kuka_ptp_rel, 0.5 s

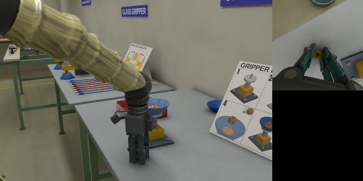R joints 124 43 40 110 -73 -59 -98, 705 -251 20, 1 1 -100, 50 87 1, 25. Torso joints 591. Camera 585 -1044 458, 14 95 -27, 99 -15 -3

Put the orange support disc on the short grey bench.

PTP_REL {A1 0.85, A2 0.15, A3 0.10, A4 0.10, A5 0.66, A6 -0.64, A7 -0.33}
GRIP(40.0)
